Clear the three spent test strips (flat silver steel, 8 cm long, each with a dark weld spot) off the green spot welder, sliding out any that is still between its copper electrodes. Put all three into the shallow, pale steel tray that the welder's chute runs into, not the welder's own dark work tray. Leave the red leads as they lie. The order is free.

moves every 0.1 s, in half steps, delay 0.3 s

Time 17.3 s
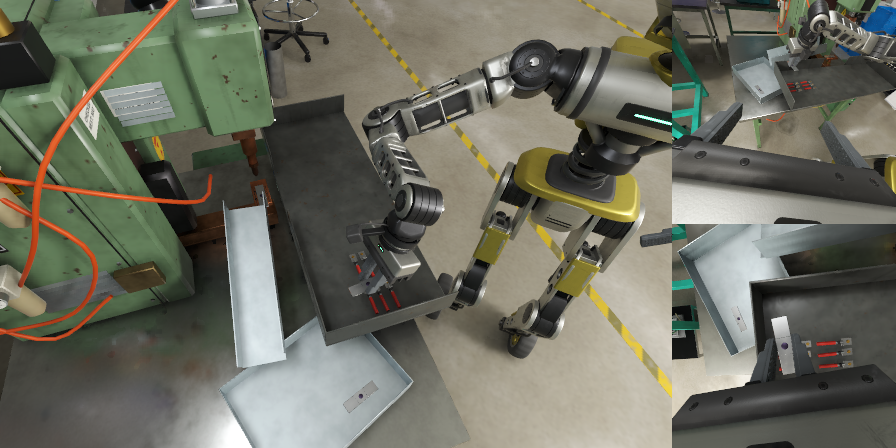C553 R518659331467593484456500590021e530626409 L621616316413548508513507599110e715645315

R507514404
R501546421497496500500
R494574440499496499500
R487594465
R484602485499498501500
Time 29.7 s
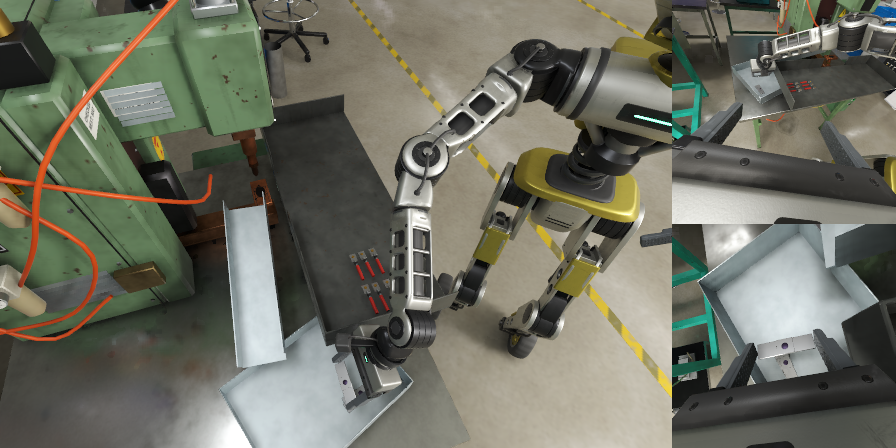C553 R506687295450585483470501595079e541613370 L621616316413548508513506599110e714645315

R503548503500502500500
R504540504
R504530504
R501522504500500500511
R501512501
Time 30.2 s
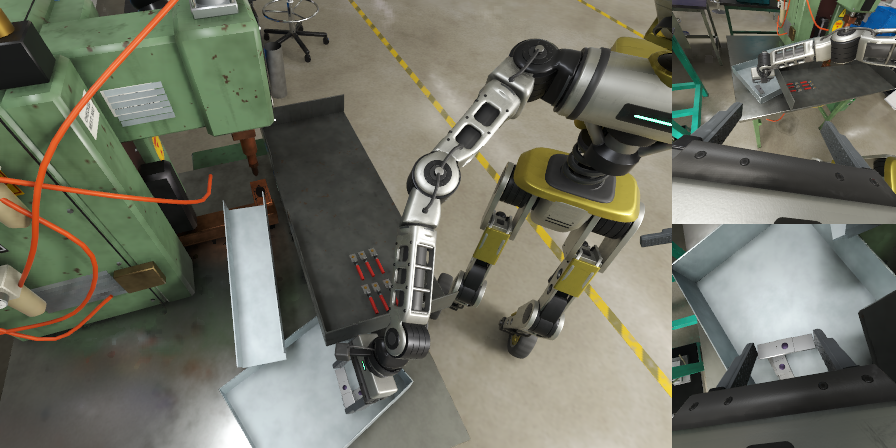C553 R506699295451586485472501596079e548620367 L621616316413548508513506599110e714645315

hold
hold
R500500500
hold
hold
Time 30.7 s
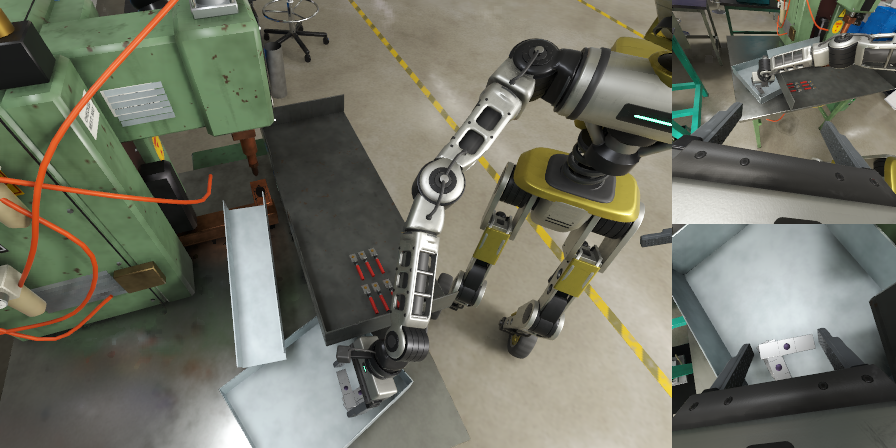C553 R507703296451586485472501596090e550623366 L621616316413548508513506599110e714645315

R499484499
R496464496
R495442494
R496426493499500499504
R495408494
R496400496500500500506
R499396499
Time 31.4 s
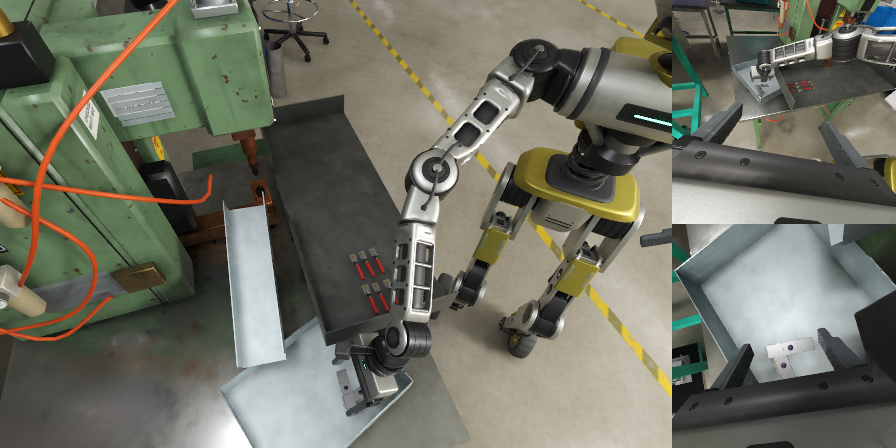C553 R506694295451586485472501596090e546619367 L621616316413548508513506599110e714645315

R500394500501500499505e478440512
R500392500
R501396504500500500504
R511410515
R517426525
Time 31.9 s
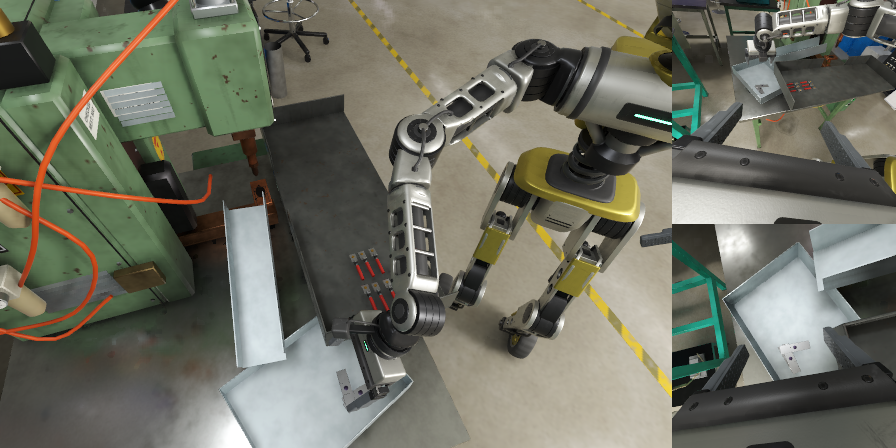C553 R505665294451586485472501596104e538604372 L621616316413548508513506599110e715645315

R519452526
R515474522
R508488512
hold
hold
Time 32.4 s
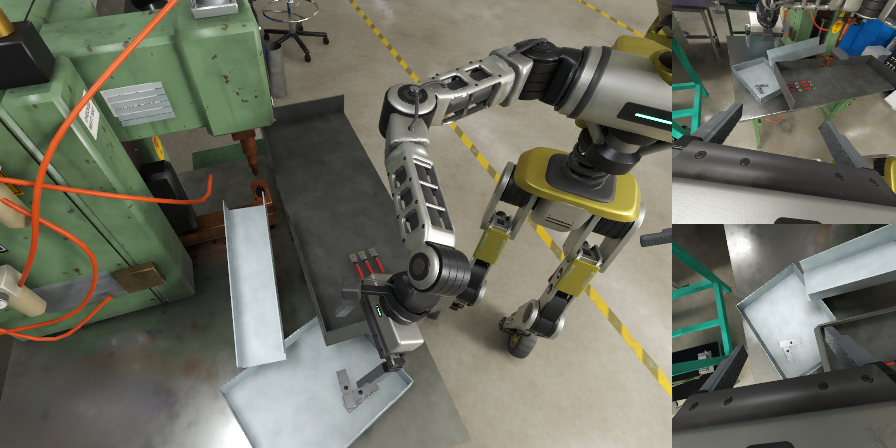C553 R509645299451586484472501596108e533593379 L621616316413548508513506599110e715645315

hold
hold
hold
hold
hold
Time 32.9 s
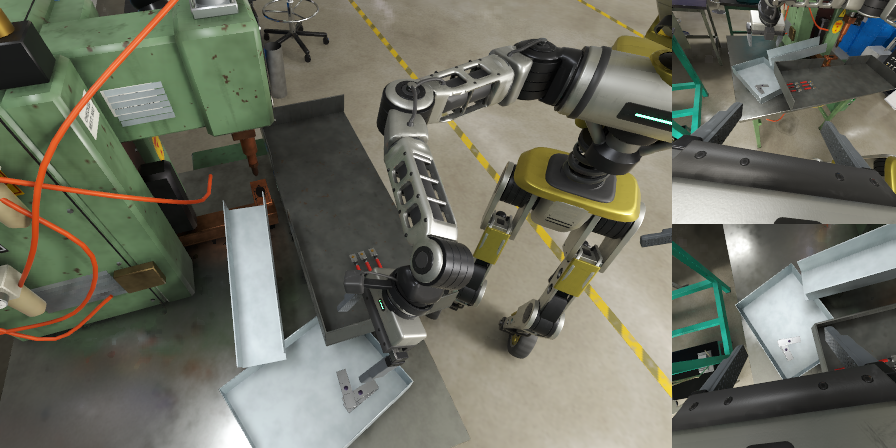C553 R510644300451586484472501596108e532592380 L621616316413548508513506599110e715645315

hold
hold
hold
hold
hold
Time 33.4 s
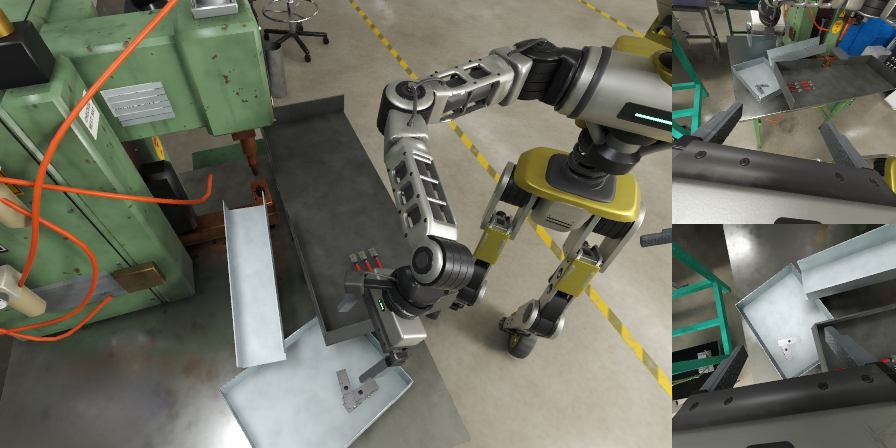C553 R510644300451586485472501596108e532592380 L621616316413548508513506599110e715645315

done
